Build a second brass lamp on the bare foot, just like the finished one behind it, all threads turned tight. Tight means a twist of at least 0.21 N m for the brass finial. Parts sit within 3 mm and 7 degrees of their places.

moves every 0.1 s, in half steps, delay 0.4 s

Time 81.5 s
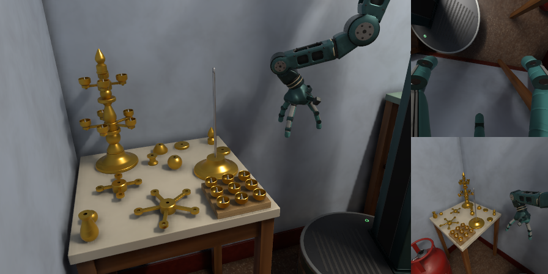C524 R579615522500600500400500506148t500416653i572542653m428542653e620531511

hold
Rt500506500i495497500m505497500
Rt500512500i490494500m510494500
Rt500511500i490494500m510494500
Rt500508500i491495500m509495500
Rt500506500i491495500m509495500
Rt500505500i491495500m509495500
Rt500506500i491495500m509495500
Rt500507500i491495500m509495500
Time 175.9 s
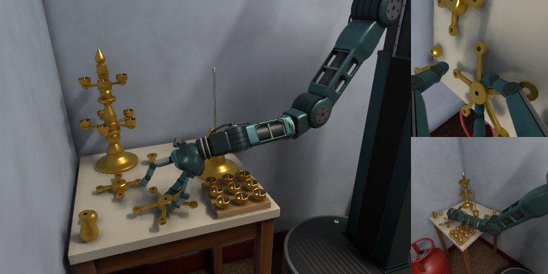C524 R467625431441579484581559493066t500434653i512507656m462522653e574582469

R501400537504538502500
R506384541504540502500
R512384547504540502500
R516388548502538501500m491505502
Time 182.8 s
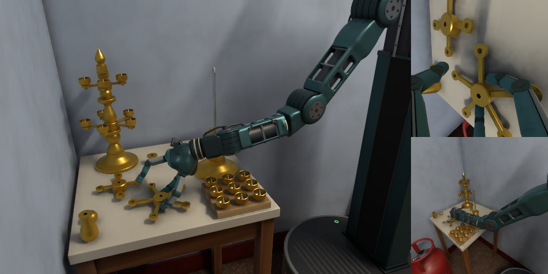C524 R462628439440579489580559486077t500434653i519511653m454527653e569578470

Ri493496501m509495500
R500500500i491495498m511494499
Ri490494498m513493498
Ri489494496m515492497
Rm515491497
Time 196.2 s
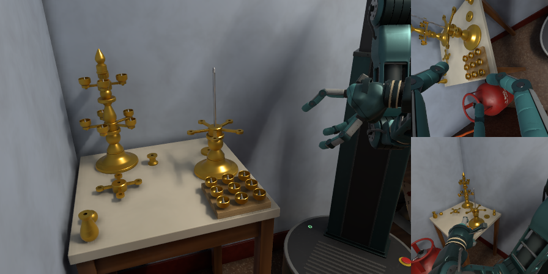C524 R571579426436569533555572458078t500435653i519511653m453527653e625594451

B515500499
B529500499
B543500499
B554500500
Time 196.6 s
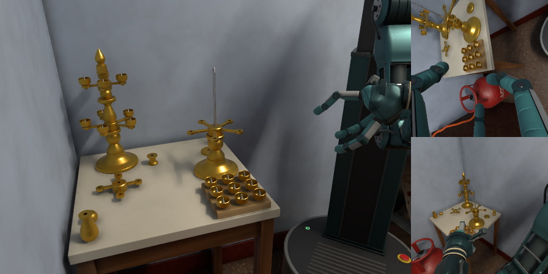C524 R574579423434569530557572460078t500435653i519511653m453527653e627594450

B561500500
B564500500
B564500500
B560500500
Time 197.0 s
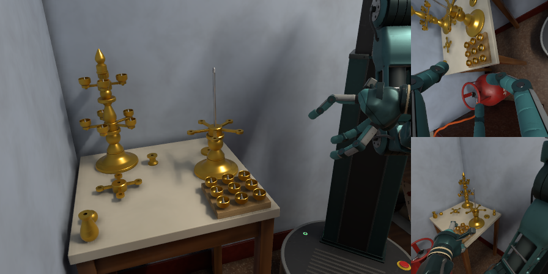C524 R566579410434569530557572460078t500435653i519511653m453527653e618594436

B553500500
B544500500
R503498503 B532500500
B518500500
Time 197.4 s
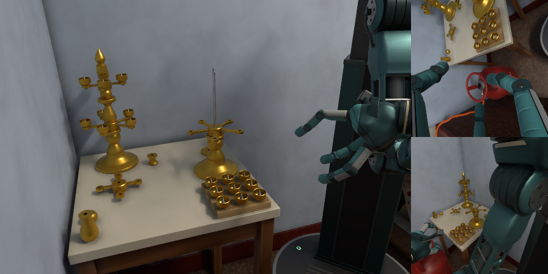C524 R552579387435569530557572460078t500435653i519511653m453527653e605594414

B505500497
B499500489
B499500477
R498500501 B500500464
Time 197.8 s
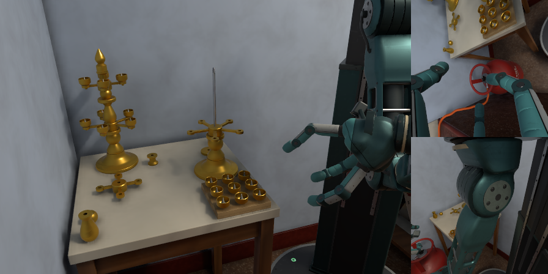C524 R545580374435569531557572460078t500435653i519511653m453527653e598594401

R495502498 B500500453
B500500443
R499498503500502500500 B500500434
B500500427
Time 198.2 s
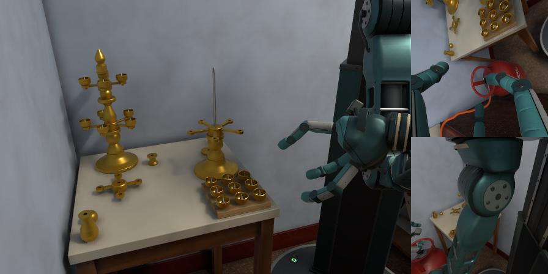C524 R541579379436569534555572457078t500435653i519511653m453527653e595594402

B500500422
B500500419
B500500418
R501500502 B500500420
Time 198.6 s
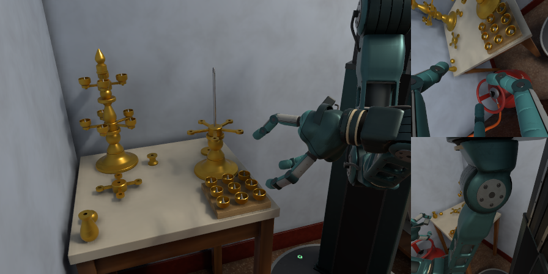C524 R529579393444569546546572447078t500435653i519511653m453527653e586594406

B500500422
B500500427
B500500434
B500500443
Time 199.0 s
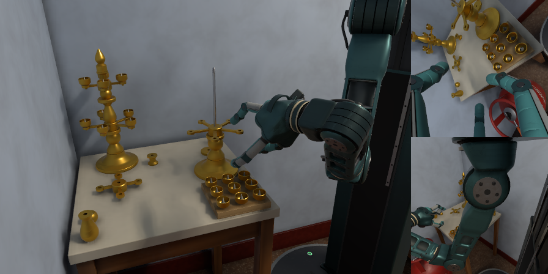C524 R516579417458569558531572437078t500435653i519511653m453527653e576594413

B500500453
R501500498 B500500464
B500500477
B500500489
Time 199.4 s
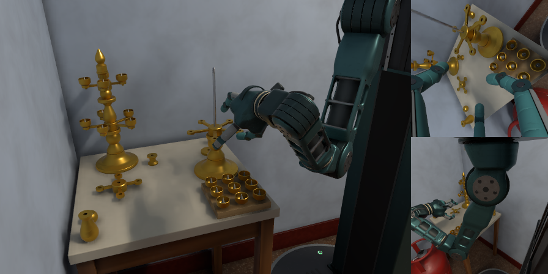C524 R512579433468569565520572433078t500435653i519511653m453527653e569594421

R499500497500498500500
hold
hold
hold
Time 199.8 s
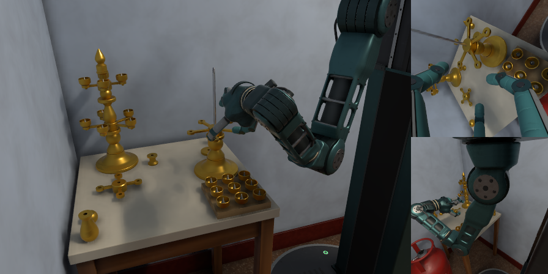C524 R511579440473569567515572432078t500435653i519511653m453527653e567594424

E499500
E486500
E459500
E428500
E409499
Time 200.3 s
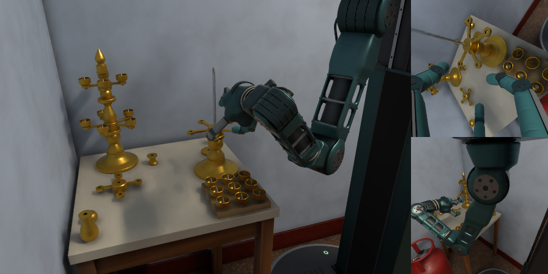C524 R511579440472569567515572432078t500435653i519511653m453527653e567594424

E410499
E433499
hold
hold
